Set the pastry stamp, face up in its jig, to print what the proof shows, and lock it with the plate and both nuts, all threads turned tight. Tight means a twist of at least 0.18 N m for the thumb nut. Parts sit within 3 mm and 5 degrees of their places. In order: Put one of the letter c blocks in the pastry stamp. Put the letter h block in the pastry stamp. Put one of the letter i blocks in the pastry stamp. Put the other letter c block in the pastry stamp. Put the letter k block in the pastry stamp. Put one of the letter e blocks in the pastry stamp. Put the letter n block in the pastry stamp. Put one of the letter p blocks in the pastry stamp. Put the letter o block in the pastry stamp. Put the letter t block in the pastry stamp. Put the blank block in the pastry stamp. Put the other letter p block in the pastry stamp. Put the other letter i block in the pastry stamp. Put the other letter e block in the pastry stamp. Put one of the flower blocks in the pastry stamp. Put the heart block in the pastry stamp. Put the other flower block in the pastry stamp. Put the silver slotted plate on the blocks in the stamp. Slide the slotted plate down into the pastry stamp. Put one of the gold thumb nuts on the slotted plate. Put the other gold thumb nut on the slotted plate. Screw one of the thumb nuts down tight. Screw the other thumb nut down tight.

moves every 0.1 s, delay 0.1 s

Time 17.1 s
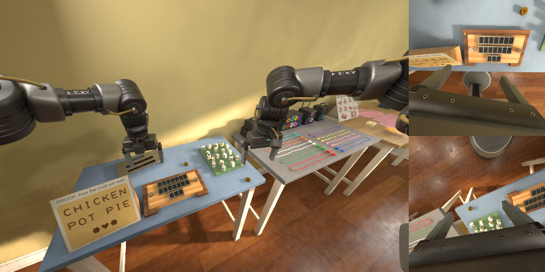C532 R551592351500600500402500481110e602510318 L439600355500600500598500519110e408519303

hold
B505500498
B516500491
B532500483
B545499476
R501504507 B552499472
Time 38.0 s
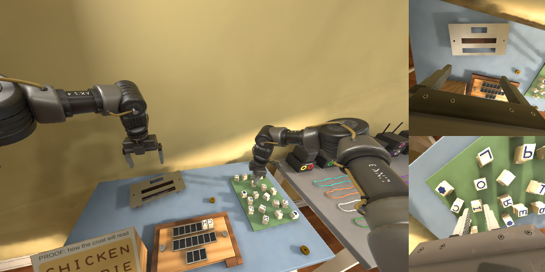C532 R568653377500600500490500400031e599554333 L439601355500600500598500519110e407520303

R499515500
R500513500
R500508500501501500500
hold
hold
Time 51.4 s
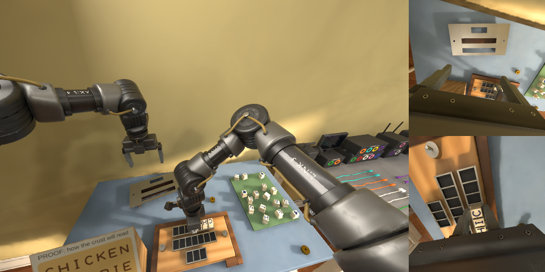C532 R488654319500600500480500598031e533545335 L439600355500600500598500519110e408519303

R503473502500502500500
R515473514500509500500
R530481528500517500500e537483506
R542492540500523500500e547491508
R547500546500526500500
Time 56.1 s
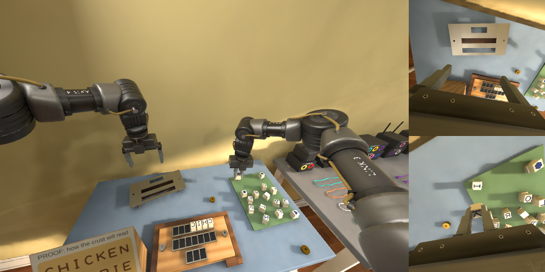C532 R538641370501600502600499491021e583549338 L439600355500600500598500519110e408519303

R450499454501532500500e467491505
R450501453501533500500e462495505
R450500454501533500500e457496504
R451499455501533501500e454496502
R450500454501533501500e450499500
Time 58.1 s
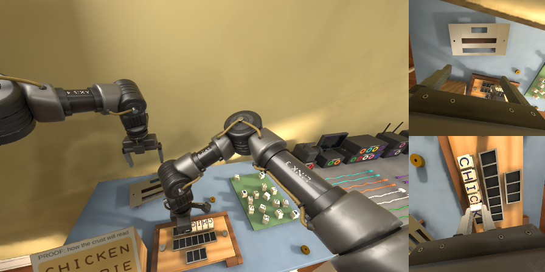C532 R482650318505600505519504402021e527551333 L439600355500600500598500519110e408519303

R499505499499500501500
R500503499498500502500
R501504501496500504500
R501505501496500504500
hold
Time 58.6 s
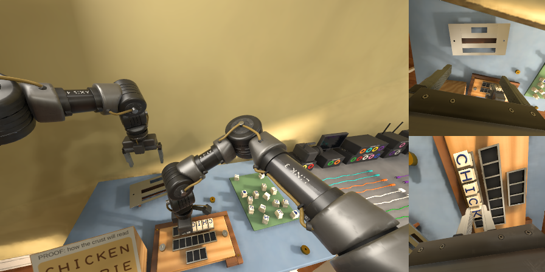C532 R482653318500600501519501402021e532554335 L439600355500600500598500519110e408519303

hold
hold
R500500500500500500510
R500500500500500500507
hold
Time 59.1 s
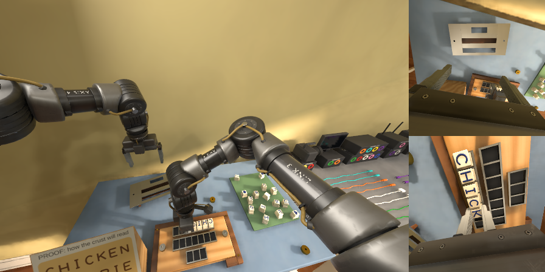C532 R482654318500600500519500402028e532554335 L439600355500600500598500519110e408519303

hold
R500498500
R500486500
R503474501
R518474508500502500500e520475504
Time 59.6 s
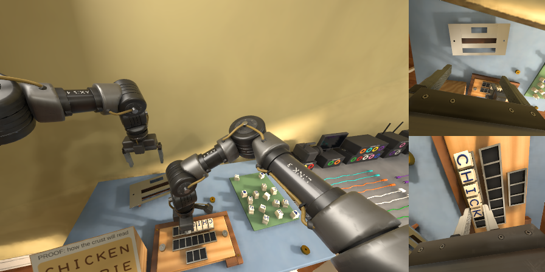C532 R482650318500600500519500402028e533550335 L439600355500600500598500519110e408519303

R535481515500504500500e537480508
R550491522500505500500
R557500525500505500500
R561504527500506500500
R561505526500506499500e563499502
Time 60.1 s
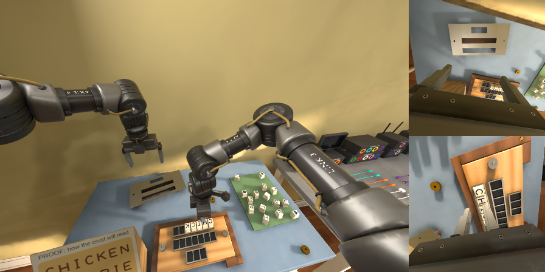C532 R503644328499600500512500401028e559546340 L439600355500600500598500519110e408519303

R559504525500506499500e558498497
R559504526500506499500e559499494
R559504526500506500500e556501490
R560505527500506500500e553501487
R559505525500506500500
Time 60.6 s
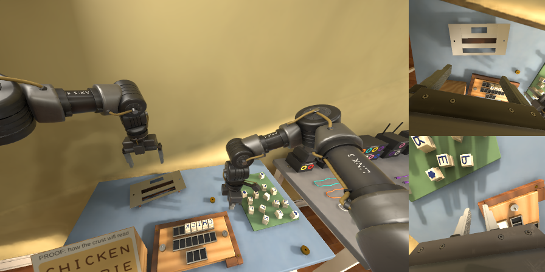C532 R534647341500600500501500400028e589546336 L439601355500600500598500519110e408519303

R556505525500506499500
R541509518500504499500
R525513511500503499500
R510510505
R503504502
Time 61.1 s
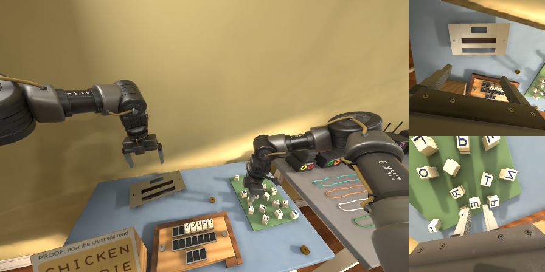C532 R555652351500600499493499400028e602549331 L439601355500600500598500519110e407519303

R500500500501500500500
hold
hold
R499506500
R499513500
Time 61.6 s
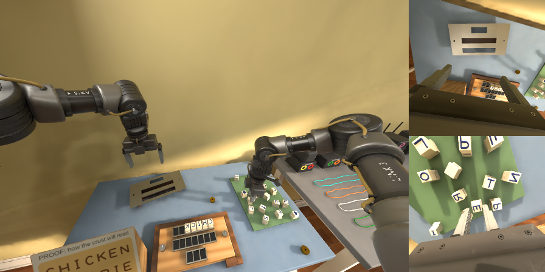C532 R556652351500600500493500400028e602550331 L439601355500600500598500519110e407519303

R499516500
R500513500500501500500
R500507500
R500503499
hold
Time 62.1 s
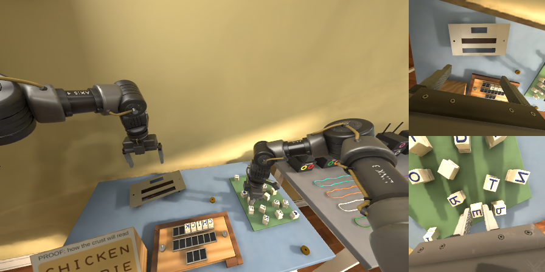C532 R556658351500600500492500400028e602554332 L439601355500600500598500519110e407519303

hold
R499500500500500500472
hold
hold
hold
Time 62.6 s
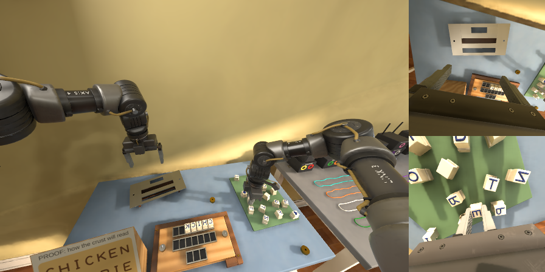C532 R555658351500600500492500400021e602554332 L439601355500600500598500519110e408519303

R500497500
R500486500e500488499
R500473500e503479497
R496464498500499500500e504474496
R489463495
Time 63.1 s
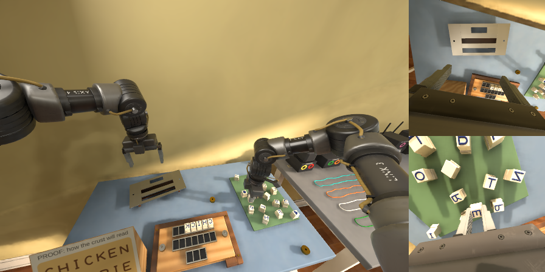C532 R555650351500600500492501400021e603546330 L439600355500600500598500519110e408519303

R471474487500497499500
R453489480500495499500
R441498476501494499500e449497518
R438500475501494499500e442498517
R438499473501494499500e439500514
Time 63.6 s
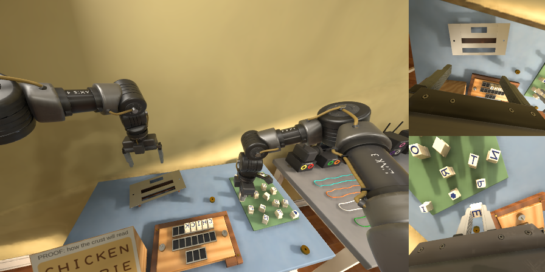C532 R535642342501600502500502400021e583542337 L439600355500600500598500519110e408519303

R440499473500494499500e436500509
R440500473501494499500
R441500475501495499500
R440500475501495500500
R440500475500494500500
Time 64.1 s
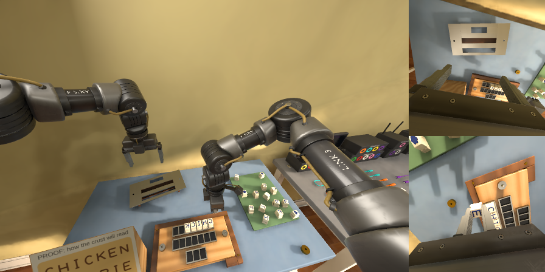C532 R504641329503600504510503401021e550543338 L439600355500600500598500519110e408519303

R441500475501494499500e437502487
R444500475501494499500e438500482
R457505480
R473510488500498500500
R488508496
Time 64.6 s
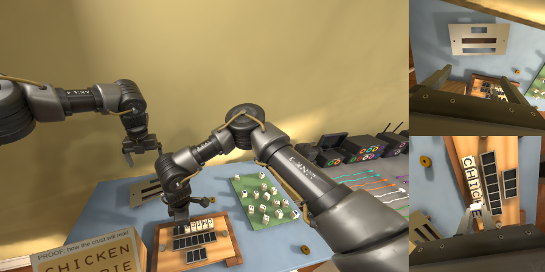C532 R478643317505600505518504402021e524545332 L439600355500600500598500519110e408519303

R498504500500499501500
R501500500
hold
hold
hold
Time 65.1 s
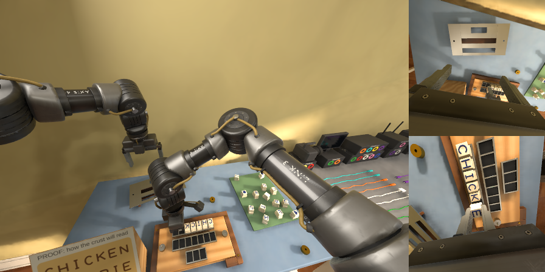C532 R475644316504600505520504402021e523546331 L439600355500600500598500519110e408519303

R500510501500500499500
R500519501
R500519500
R500512500
R500507499
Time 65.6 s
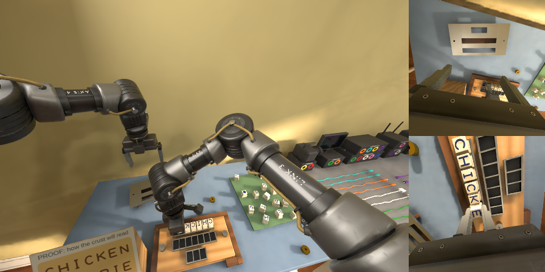C532 R475651317505600505520504402021e521551331 L439600355500600500598500519110e408519303

R499505498499500501500
R500504500497500503500
R501505501496500505500
hold
hold
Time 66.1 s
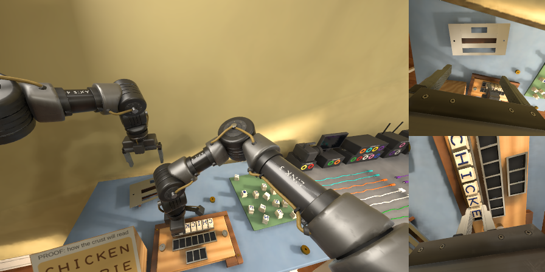C532 R476653317501600501520501402021e525554333 L439600355500600500598500519110e408519303

hold
hold
R500500500500500500510
hold
hold
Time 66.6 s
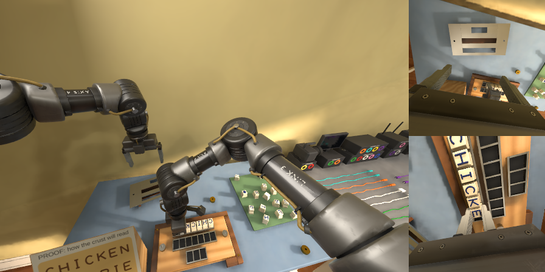C532 R476653317500600501519501402029e526554333 L439600355500600500598500519110e408519303

hold
R500492500
R500480500
R509473501499502500500e510477502
R527475503500506500500
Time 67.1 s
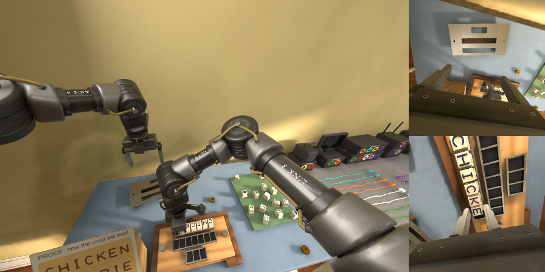C532 R476648317500600501519501402031e527549333 L439600355500600500598500519110e408519303

R545485505500510500500
R557496507500512500500
R563502509499513500500
R564504508499513500500e560500508
R563504508500514500500
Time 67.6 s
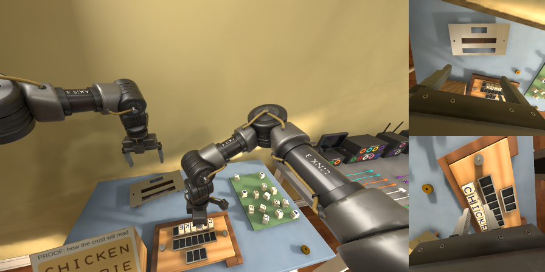C532 R501644320500600500500500400031e554546339 L439600355500600500598500519110e408519303

R563503507500514499500
R563504507500514499500
R563504508500513500500
R564504508500513500500e568502484
R564504508500514500500e567501478
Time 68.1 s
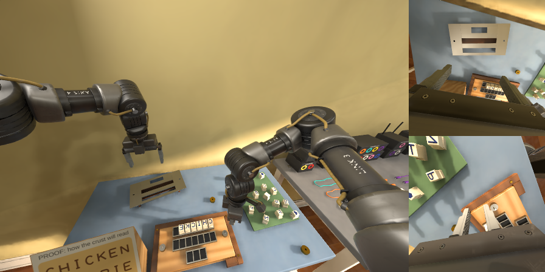C532 R534646324500600500476500403031e589548336 L439601355500600500598500519110e408519303

R562503508500514500500e565501473
R561503507500513499500e561502470
R551507506500511499500e548505473
R535513504500508499500e529509482
R518513503
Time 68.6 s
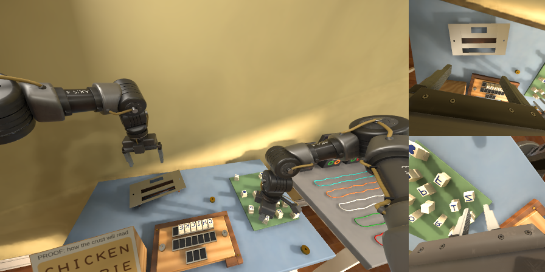C532 R563649328500600500455500411031e616550323 L439600355500600500598500519110e407519303

R506506502500501500500
R500501500
hold
hold
hold
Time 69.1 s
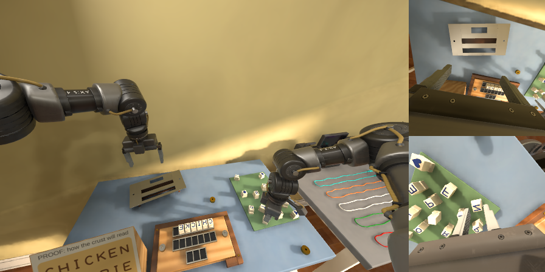C532 R567651328500600500453500412031e618551322 L439600355500600500598500519110e408519303

R500506500
R500513500
R500515500
R500513500
R500508500
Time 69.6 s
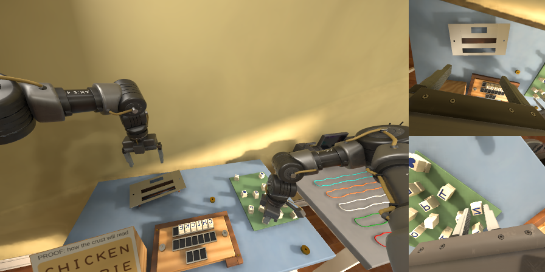C532 R567656328500600500453500412031e618555322 L439600355500600500598500519110e408519303

hold
hold
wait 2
R500499500500501500469
hold
hold
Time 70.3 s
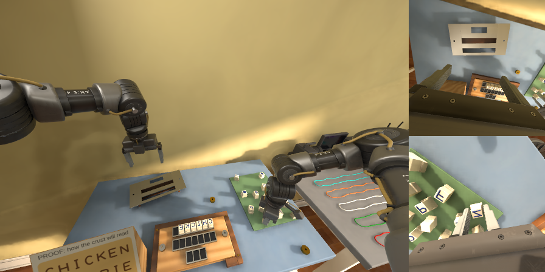C532 R567657329500600500452500412030e617555322 L439600355500600500598500519110e408519303

hold
R500498500
R500487500
R499474500
R496465499500499500500
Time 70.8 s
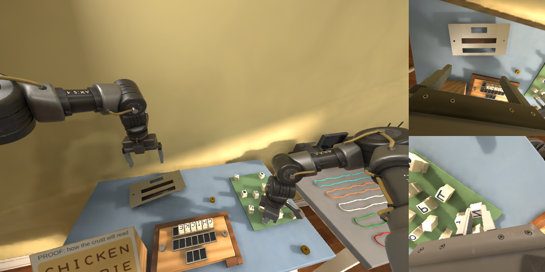C532 R567654328500600500452500412021e618552322 L439600355500600500598500519110e408519303

R490464498500498499500e492474503
R470474496500494499500e472478517
R450488494500490499500e449487530
R438497492500487499500e435495534
R435499492501487499500e429497530
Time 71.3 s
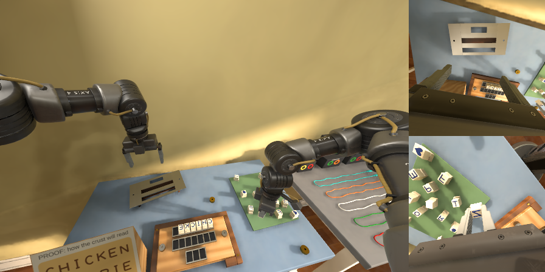C532 R552642327501600501462501408021e600544331 L439601355500600500598500519110e407519303

R436500491501487499500e427499524
R437499491501487500500e428499517
R438500491501487500500e430500511
R436500491500487500500e431500506
R437500491500487499500
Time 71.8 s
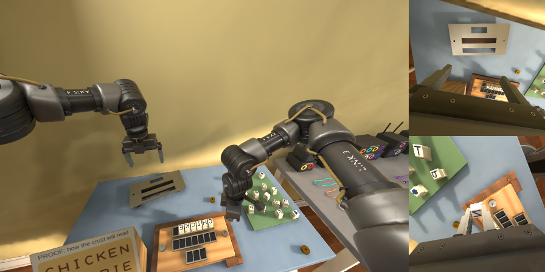C532 R519642322503600503485503401021e563543339 L439600355500600500598500519110e408519303

R437500492501487499500
R437500492501487499500
R438499491501487499500
R439499491501488500500e441499482
R441501492500488500500
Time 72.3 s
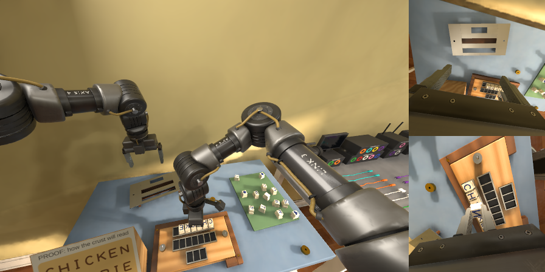C532 R487642318505600504508504400021e530544334 L439601355500600500598500519110e408519303

R455506495500491500500
R472510496500494500500
R488508499
R497503500
hold
